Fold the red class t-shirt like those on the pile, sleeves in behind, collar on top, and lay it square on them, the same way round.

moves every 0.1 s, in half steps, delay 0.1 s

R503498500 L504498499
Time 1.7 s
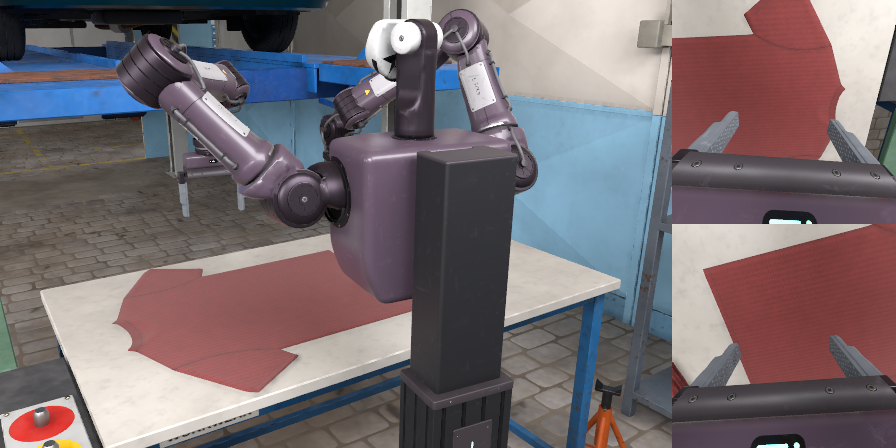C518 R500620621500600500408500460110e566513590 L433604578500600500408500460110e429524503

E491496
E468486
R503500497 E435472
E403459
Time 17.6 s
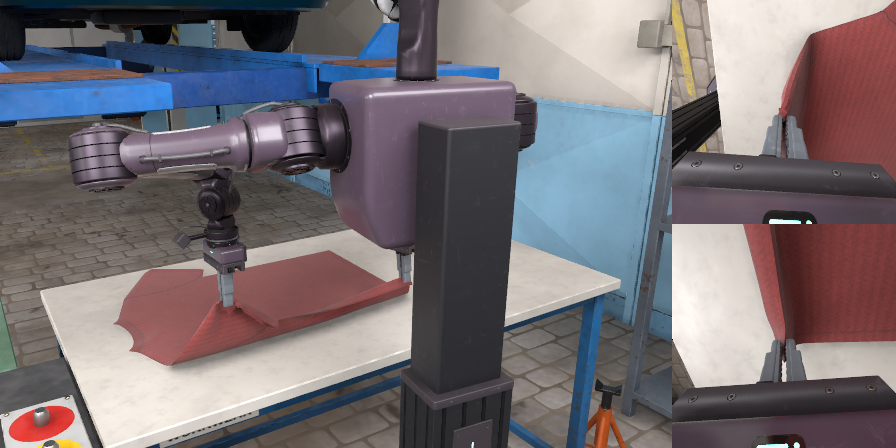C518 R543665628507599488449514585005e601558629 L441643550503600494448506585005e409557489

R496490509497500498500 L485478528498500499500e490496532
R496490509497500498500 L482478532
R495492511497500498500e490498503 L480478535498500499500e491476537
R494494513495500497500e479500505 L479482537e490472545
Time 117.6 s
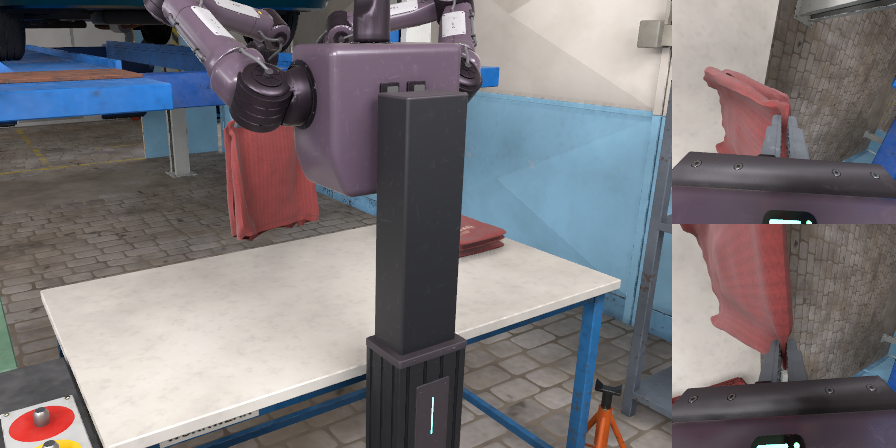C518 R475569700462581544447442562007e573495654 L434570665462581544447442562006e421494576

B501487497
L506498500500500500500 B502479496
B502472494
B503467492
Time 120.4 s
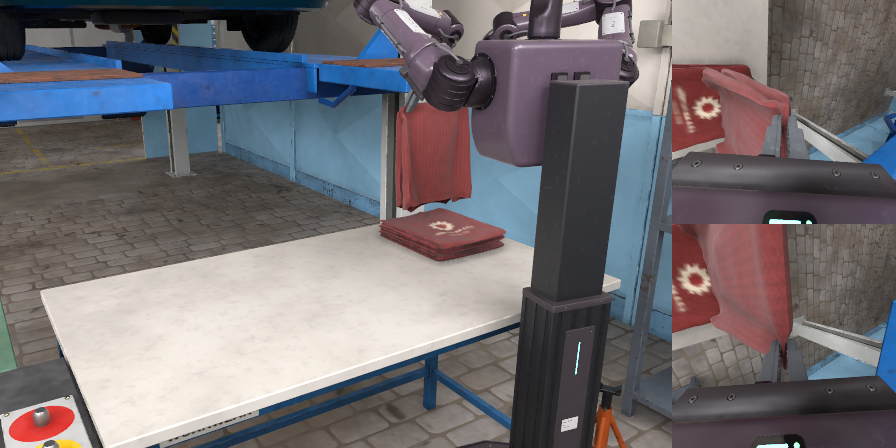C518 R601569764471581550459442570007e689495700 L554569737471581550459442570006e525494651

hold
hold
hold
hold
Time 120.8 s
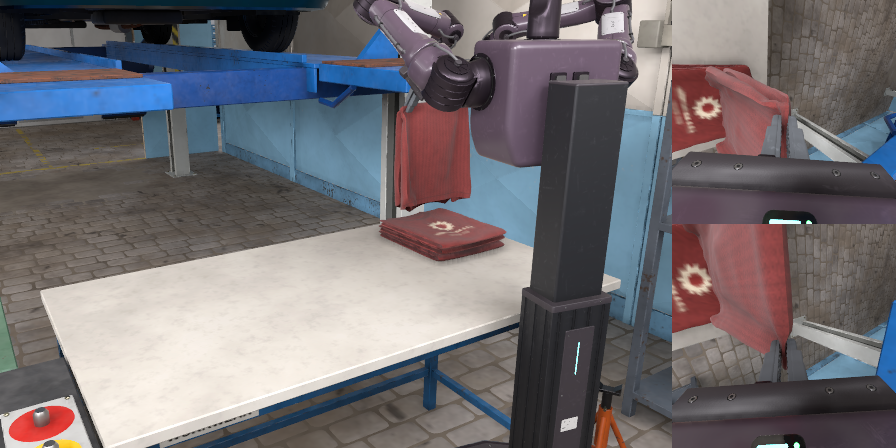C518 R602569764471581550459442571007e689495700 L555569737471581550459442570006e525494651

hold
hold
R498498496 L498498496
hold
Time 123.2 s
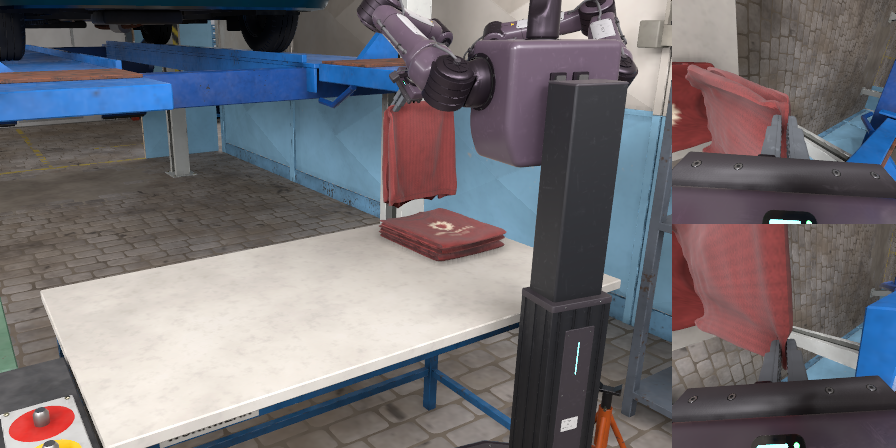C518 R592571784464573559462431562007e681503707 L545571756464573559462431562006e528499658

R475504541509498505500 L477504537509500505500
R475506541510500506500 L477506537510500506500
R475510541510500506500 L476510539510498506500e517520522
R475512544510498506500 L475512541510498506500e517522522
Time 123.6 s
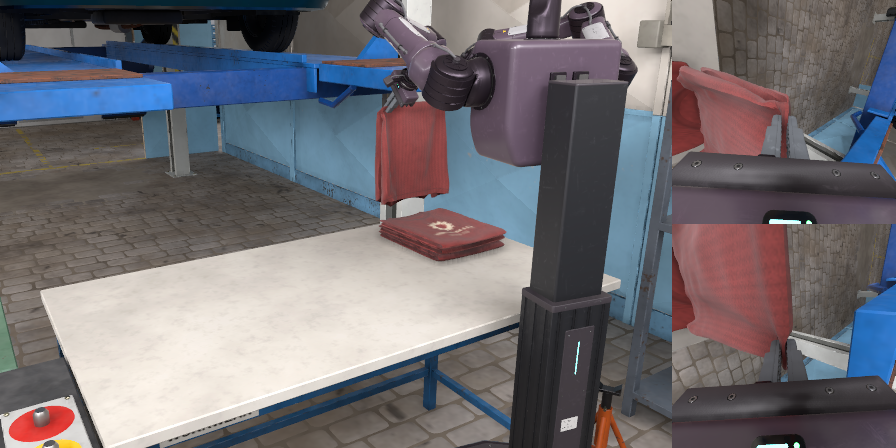C518 R586574794461567563465426557007e675507710 L540573765461567563465426557006e530502661

R475514544510498506500 L477514542510500506490e514528523
R479518539510500506500 L478518536509500505500
R479518530509500505500 L481520531509500505500
R486520519507500504500 L486522519508500502500e496542518
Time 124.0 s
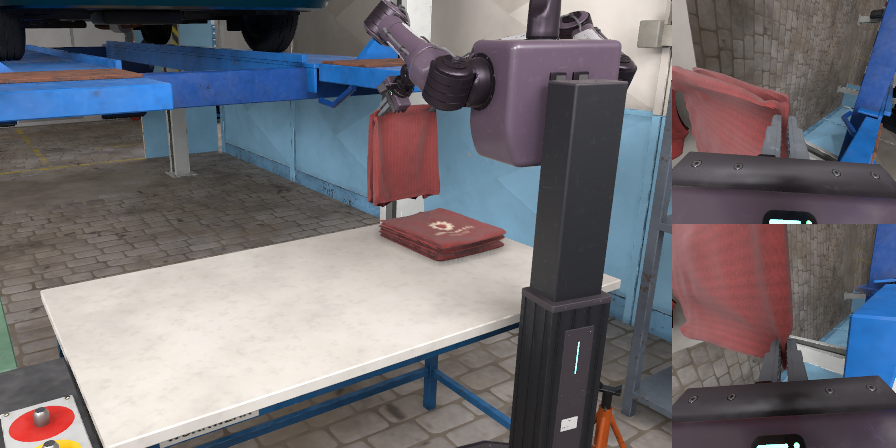C518 R581578803458562567468421552007e669513712 L535578775458561567468421552006e533507665

R491522511505500503500 L489524510
R495524504 L493526503503500502500
R497526501503500502500 L497526501503500502500
R500528500 L499526502
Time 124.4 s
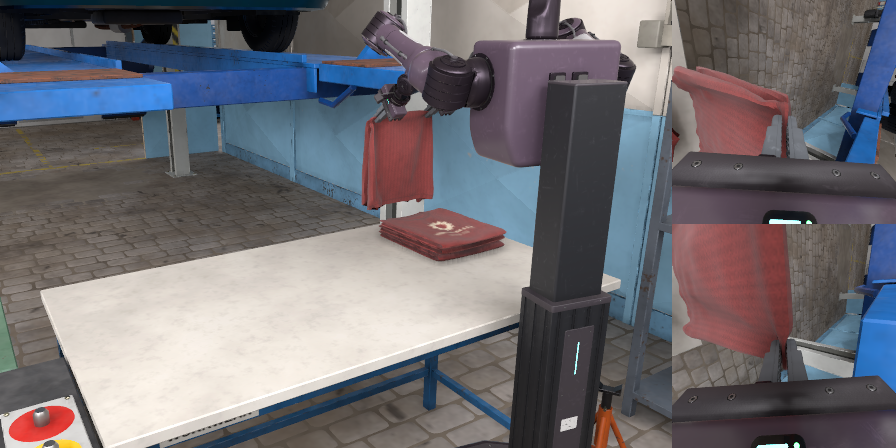C518 R579584806457559568469419550007e667517714 L534584777457559568469419550005e531513667

R500528500 L500528500502500501500
R498524499 L499526497
R499524497503500499500 L498524496
R499520497 L498520496e496530507
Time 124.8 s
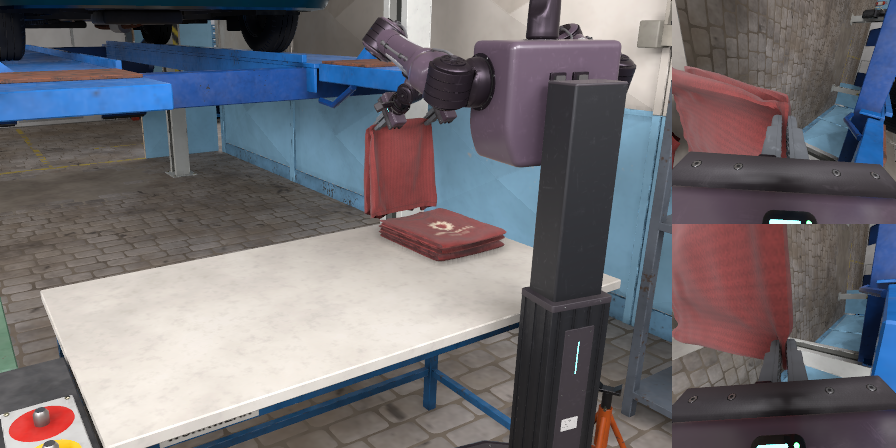C518 R579590806457559569469419550007e666521715 L534590778457559569469419550005e531517668

R500518496502500501500 L499516497502500501500e494532506
R502514497e497526505 L498514496
R502508497e499528506 L499510497
R502504497
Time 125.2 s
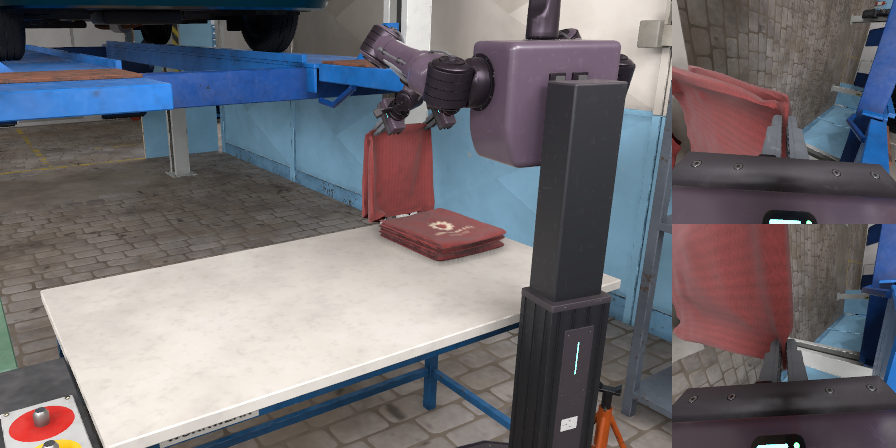C518 R579594806457558569469419549007e667524716 L533594778457558569469419550005e530520669

L502500497
hold
hold
hold
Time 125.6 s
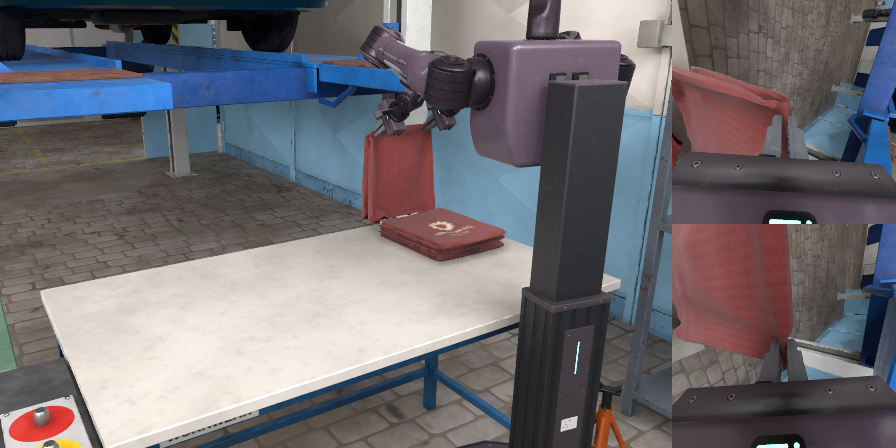C518 R579594806457558569469419549007e667525716 L533594778457558569469419550005e530521669

hold
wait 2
L500496496
hold
hold
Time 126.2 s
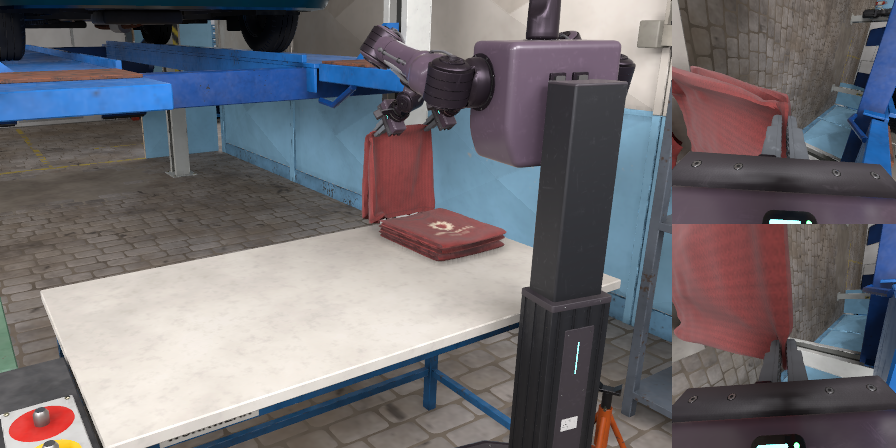C518 R579594806457558569469419549007e667525716 L533594778457558569469419550005e530521669

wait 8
R502498492500500500500 L502498492
R506498487 L507500485
R510500480498500499500 L508500479498500499500
R514500478 L510500476
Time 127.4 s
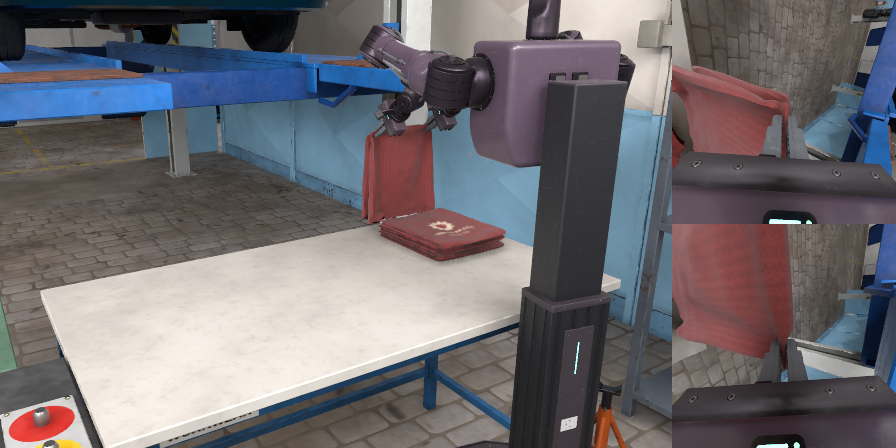C518 R580595804457559568469419550007e668524715 L535595775457559568469419550005e529520668

R514502473498500499500 L512502472498500499500
R516506470497500498500 L514508469497500498500
R519508465495500497500 L517510466495498497500
R521510461495500497500 L521510461
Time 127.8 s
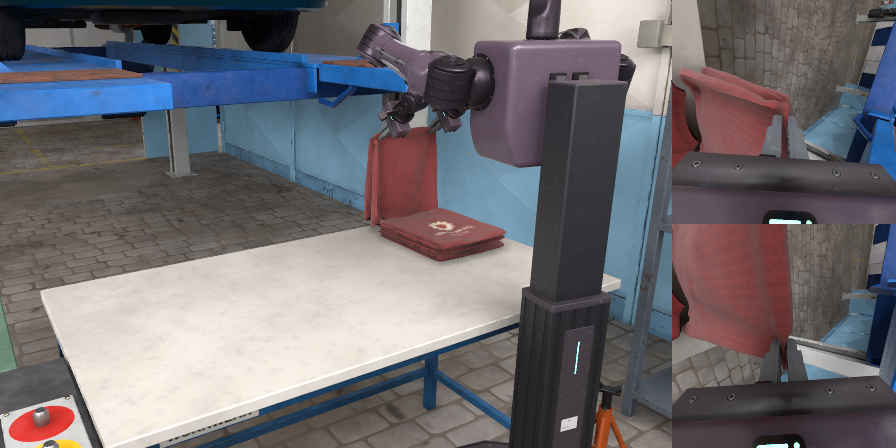C518 R584597797458562566467422553007e673522715 L538596768458562566467421553005e527519667

R525512456498500496500 L525512456497500498500e498498499
R528514451496500495500 L527514453495500497500e498498499
R529516450495500497500 L529518450495500497500e498502499
R529520452495500497500 L528522447495500497500e499508502
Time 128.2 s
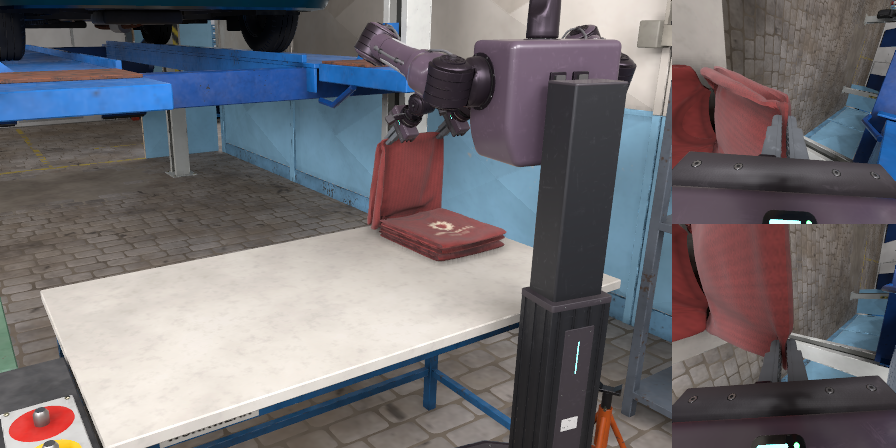C518 R590600787460565564465424555007e680521714 L545601758460565564466424555005e526519666

R530524451495500497500 L529524450495500497500e501508503
R529526450495500497500 L529526452495500497500
R528528451495500497500 L529526452495500497500
R528526454495500497500e533526497 L528528451495498497500
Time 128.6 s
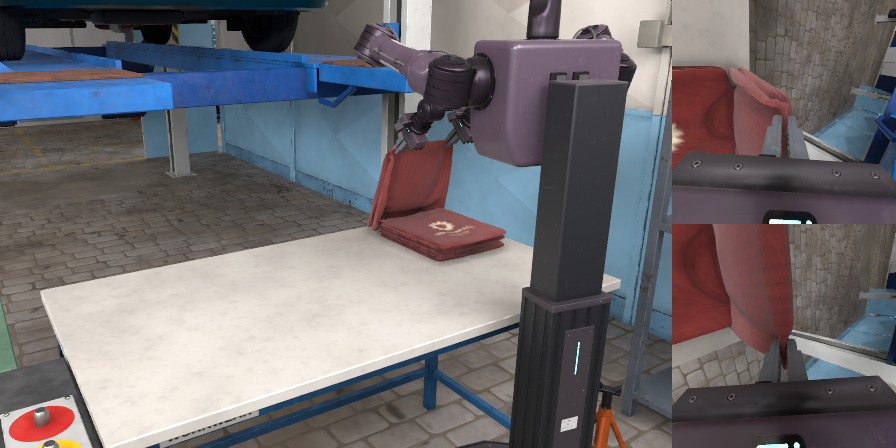C518 R596606778461568562464427558007e687521712 L550606749461568562464427558005e526520667

R527526453495500497500 L527528453495498497500
R527530456 L527528456495500497500
R523530458497500498500 L525530456495500497500
R523532458495500497500 L523532458497500498500e509514508
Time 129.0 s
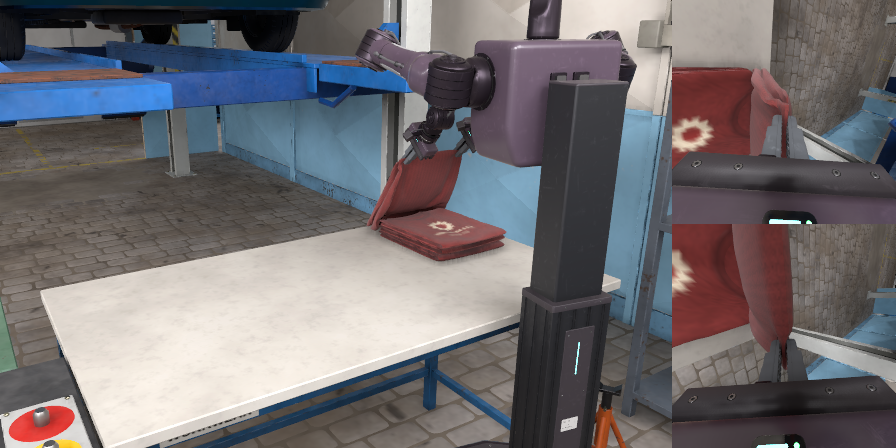C518 R603613767463571559462430561007e693525711 L557613739463572559462430561005e527523668

R522532460495500497500 L522532460497500498500e511516509
R522532460 L522532460497500498500e509518508
R522532460498500496500e518524497 L522534460497500498500e512518507
R521534461498500496500e519532495 L521534461497500498500
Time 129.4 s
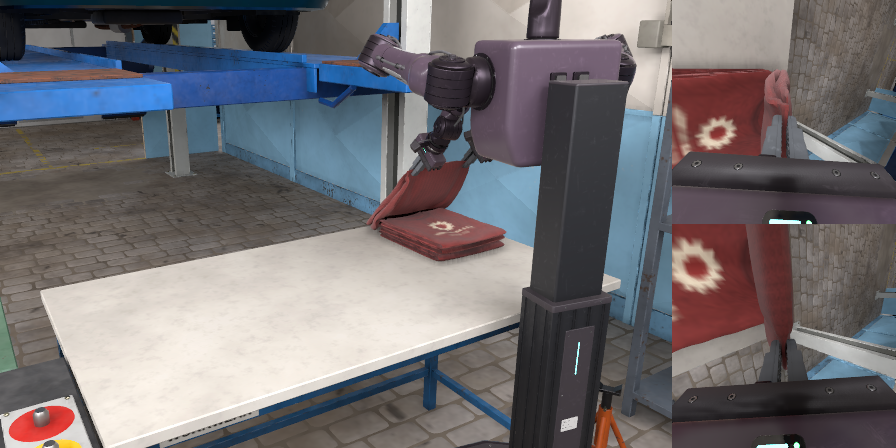C518 R607620760464574557461432562007e698528710 L561620732464573558461432562005e529527670

R522534464497500498500e517528496 L520534463495500497500
R520534463497500498500 L520536463
R520536463497500498500 L519538462497500498500
R519536465497500498500 L518536464497500498500
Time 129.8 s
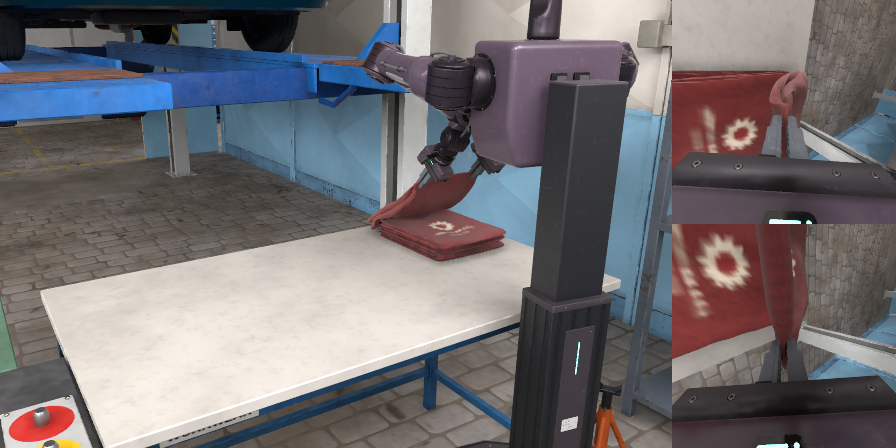C518 R612628753465575556460434564007e701533709 L566628724465576555460434564005e532532672

R518540467495500497500 L519538465497500498500
R518540467 L518540467497500498500
R518540467497500498500e508526495 L518540467498500496500
R518540467497500498500e510530495 L518540467496500495500
